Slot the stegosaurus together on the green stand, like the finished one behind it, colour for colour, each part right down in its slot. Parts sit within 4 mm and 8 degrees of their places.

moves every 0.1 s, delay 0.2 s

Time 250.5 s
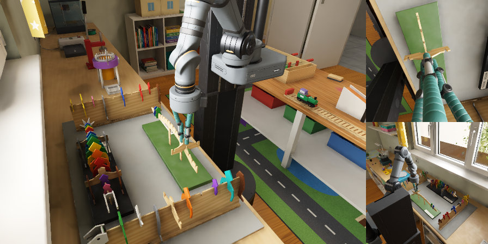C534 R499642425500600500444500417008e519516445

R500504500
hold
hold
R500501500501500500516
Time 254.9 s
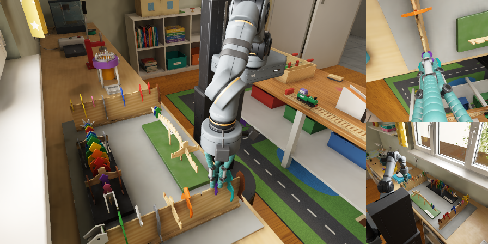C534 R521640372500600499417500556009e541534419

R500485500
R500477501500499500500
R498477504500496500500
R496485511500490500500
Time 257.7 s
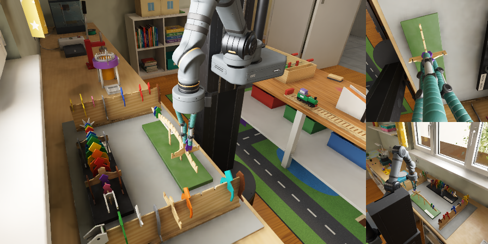C534 R502639418500600500444500417008e523515444

R500514500
R500514500
R501512500
R500508500
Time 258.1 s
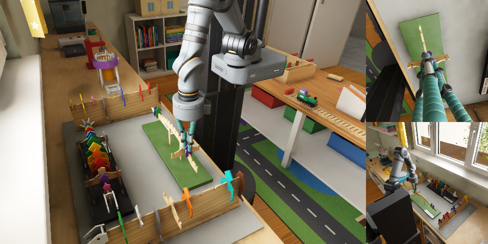C534 R502645419500600500444500417008e520519440

R500504500
hold
hold
R500502500500500500516
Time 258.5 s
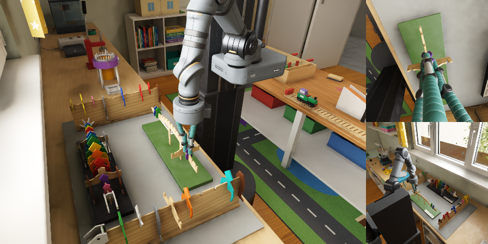C534 R502648419500600500444500417008e519521439

hold
hold
hold
hold
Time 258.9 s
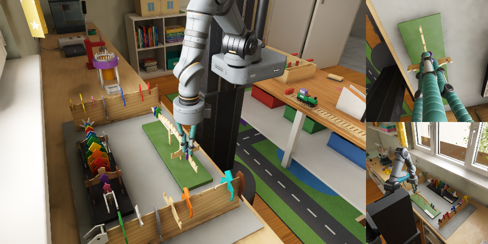C534 R502648419500600499444500417017e519521439

hold
R500494500
R500485500
R502471497500501500500
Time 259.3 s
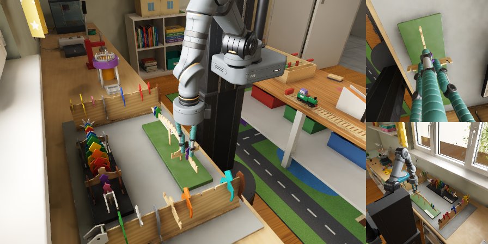C534 R502648419500600500444500417024e519522438

R508457492500503500500
R517458483501506500500
R528472473501511500500
R536488465501514501500
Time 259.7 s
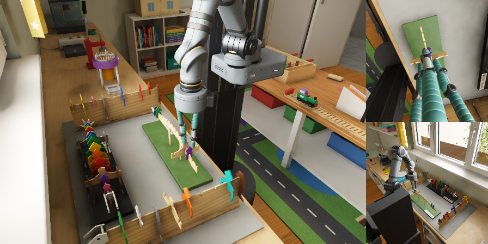C534 R504634416500600499442499419024e525514444

R539496461501515501500
R540499461501515501500
R539500462501516501500
R539502463501515501500
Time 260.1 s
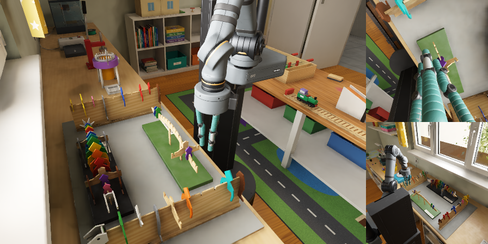C534 R517629403499600501428500430024e538513440

R538506463500515500500
R531514469500512500500
R521525479500508500500
R510527489499504500500
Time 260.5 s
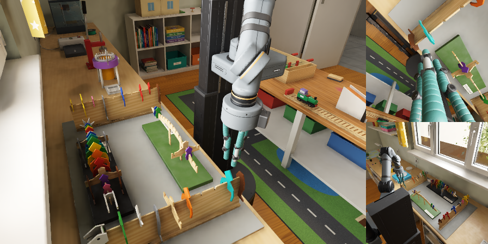C534 R536631385498600503413500451024e550519429

R504520496499502500500
R500510500
R499503500
hold
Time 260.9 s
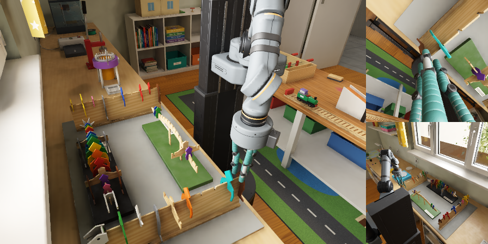C534 R541640381498600504410500456024e553526421

hold
hold
R500500500500500500476
hold
hold
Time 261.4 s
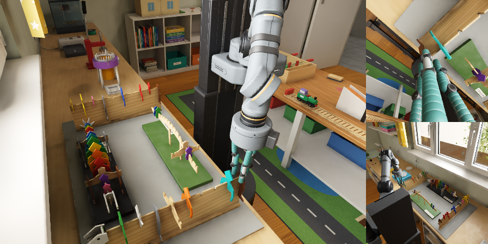C534 R541640381498600503410500456024e553527421

hold
hold
hold
hold
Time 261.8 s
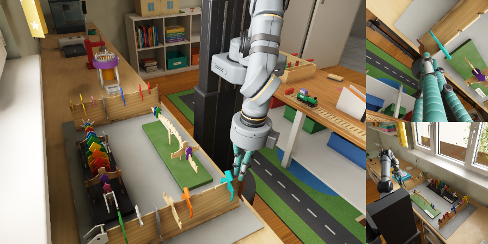C534 R541640381498600503410500456010e553527421

hold
R499496501
R499489501
R499474501
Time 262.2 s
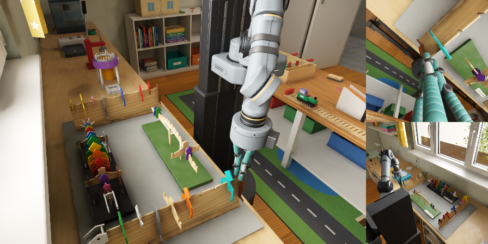C534 R541640381498600503410500456009e553527421

R500457500
R500450501
R500454501
R496468506
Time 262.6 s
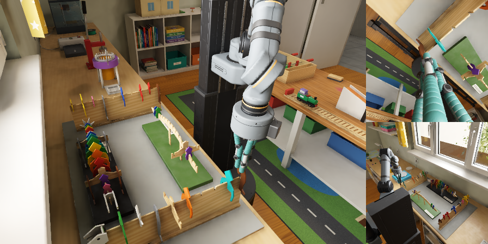C534 R540632381498600503410500456008e553521426

R490484515
R482496528500500499500
R474499539499500499500
R469500547499500500500
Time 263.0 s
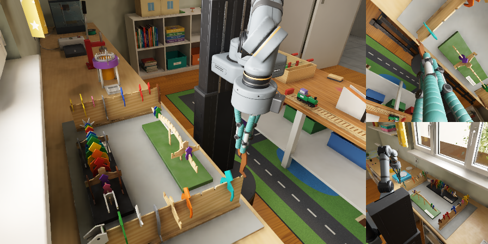C534 R538615384498600503410500456008e553515433

R468500549499500500500
R469500549
R469500548500500500500
R470501546
